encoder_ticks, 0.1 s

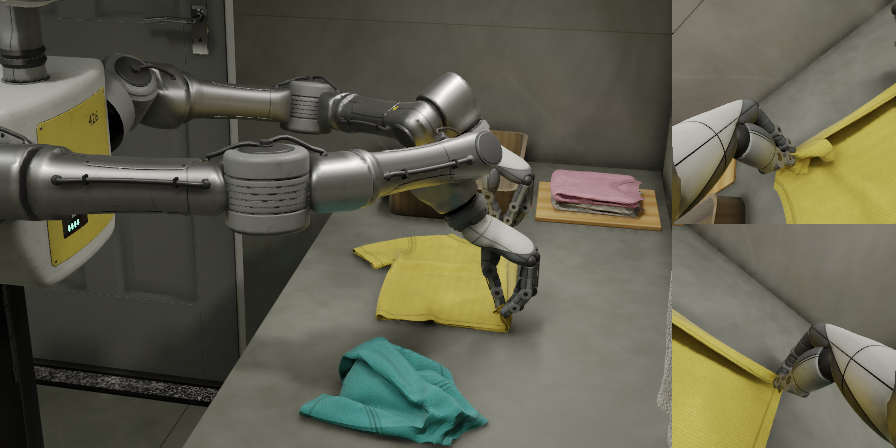R joints 92 21 -81 58 -116 65 -117, 761 73 40, 0 0 -100, 100 0 0, 0, tips 17 43 135, 18 57 135, 6 54 135, -11 51 132. L joints 54 58 -45 101 50 -74 49, 743 319 68, 1 0 -100, -100 0 -1, 0, tips 17 -40 136, 25 -53 135, 9 -54 136, -11 -52 132. Torso joints 544. Base. Camera 798 -1297 726, -20 90 -38, 98 21 0
3093,2289,1127,2706,727,2784,719,0,17,43,135,18,57,135,6,54,135,-11,51,132,2662,2714,1534,3192,2621,1207,2606,0,17,-40,136,25,-53,135,9,-54,136,-11,-52,132,544,0,0,2048

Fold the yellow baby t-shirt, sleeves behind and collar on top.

3093,2290,1125,2716,724,2787,727,0,21,77,118,22,39,127,5,43,131,-11,51,132,2642,2724,1537,3220,2614,1205,2620,0,22,-77,118,20,-34,127,6,-41,130,-11,-52,132,544,0,0,2048
